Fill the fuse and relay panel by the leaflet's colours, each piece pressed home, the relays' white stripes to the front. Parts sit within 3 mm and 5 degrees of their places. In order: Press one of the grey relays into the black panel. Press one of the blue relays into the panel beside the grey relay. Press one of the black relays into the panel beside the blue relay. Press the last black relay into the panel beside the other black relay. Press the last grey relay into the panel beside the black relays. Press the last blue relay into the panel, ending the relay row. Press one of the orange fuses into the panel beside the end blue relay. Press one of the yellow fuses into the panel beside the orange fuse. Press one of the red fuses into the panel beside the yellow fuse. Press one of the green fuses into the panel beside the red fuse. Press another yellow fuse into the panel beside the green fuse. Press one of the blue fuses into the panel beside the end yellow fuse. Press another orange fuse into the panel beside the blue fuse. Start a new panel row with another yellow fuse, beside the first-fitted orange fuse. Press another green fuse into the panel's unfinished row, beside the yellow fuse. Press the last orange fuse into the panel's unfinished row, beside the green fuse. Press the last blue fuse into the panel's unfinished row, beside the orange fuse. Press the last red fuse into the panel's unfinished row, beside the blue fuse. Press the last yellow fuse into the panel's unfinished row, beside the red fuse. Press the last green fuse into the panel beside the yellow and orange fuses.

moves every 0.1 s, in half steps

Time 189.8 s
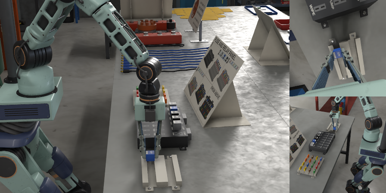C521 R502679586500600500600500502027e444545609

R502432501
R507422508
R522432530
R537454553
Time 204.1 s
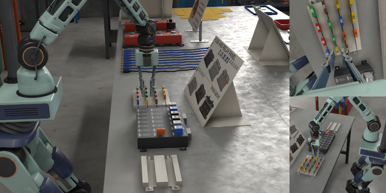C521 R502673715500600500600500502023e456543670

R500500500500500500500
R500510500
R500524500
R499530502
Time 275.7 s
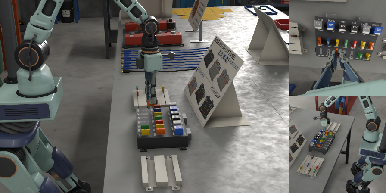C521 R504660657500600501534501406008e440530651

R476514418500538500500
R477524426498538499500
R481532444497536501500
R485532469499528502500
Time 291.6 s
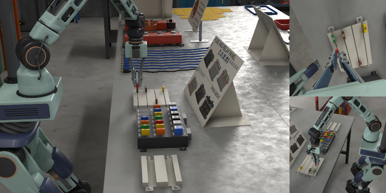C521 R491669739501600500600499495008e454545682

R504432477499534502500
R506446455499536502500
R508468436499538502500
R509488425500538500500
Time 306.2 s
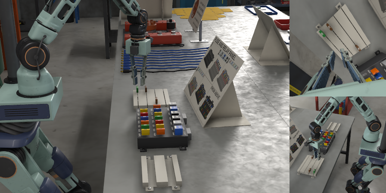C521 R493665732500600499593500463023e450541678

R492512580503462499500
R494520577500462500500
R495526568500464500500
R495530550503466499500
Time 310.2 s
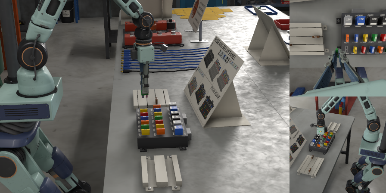C521 R499661688500600500524500403008e440531662

R498532449500536500500
R494532469498530499500
R494522485498518499500
hold
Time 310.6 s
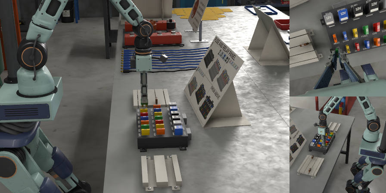C521 R498667680500600500502500400008e442532661

R500500500
hold
hold
hold
R496508498
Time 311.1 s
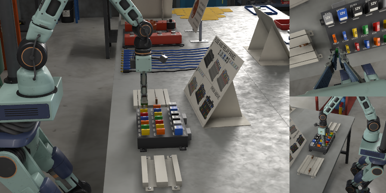C521 R498667680500600500502500400008e442532661

R494516494
R496522495
R498524499
R500524500
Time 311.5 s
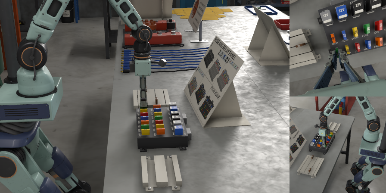C521 R497671679500600500502500400008e444533661

R502526501
R502522501
R502518501
R500506500
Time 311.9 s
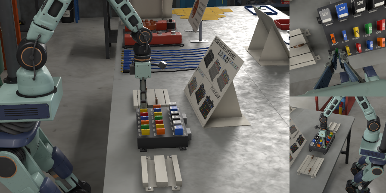C521 R497673679500600500502500400008e446534662

R500500500
R500498500
hold
hold
R500498500500500500515
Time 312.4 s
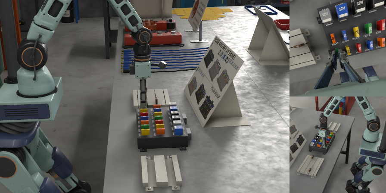C521 R497673679500600500502500400008e445534661

hold
hold
hold
hold
hold
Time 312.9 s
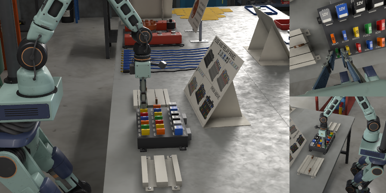C521 R497673679500600500502500400023e445534661

R500488500
R500468500
R501446498500500500513
R500430496
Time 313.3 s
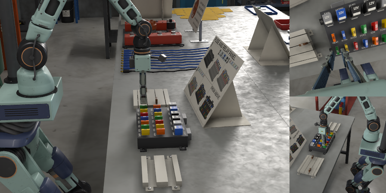C521 R498666679501600500502500400025e441531660

R502420485502500501536
R505416471
R507422454499500502540
R510432441499500502529
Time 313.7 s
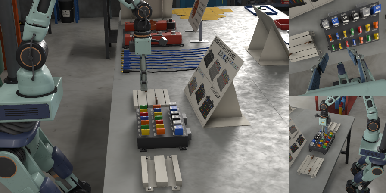C521 R499646671501600500503500400079e429526656

R512438433499500502540
R511442431499502502527
R509450439500500500540
R506462451500500500529
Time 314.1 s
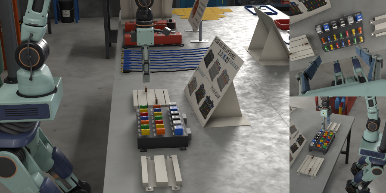C521 R501634657501600501502501400129e423523653

R505476471
R502490488
hold
hold
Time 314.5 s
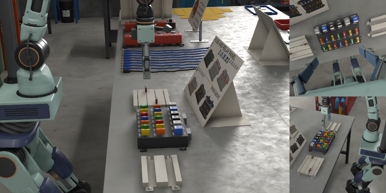C521 R501632654500600501502501400138e422523652

hold
hold
hold
hold
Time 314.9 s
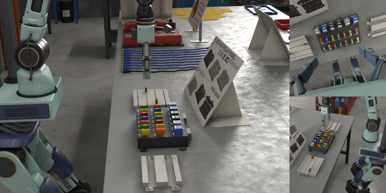C521 R501632654500600500502500400138e422523652

hold
hold
hold
hold
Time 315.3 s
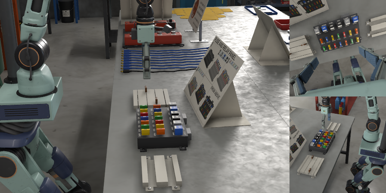C521 R501632654500600500502500400138e422523652

done
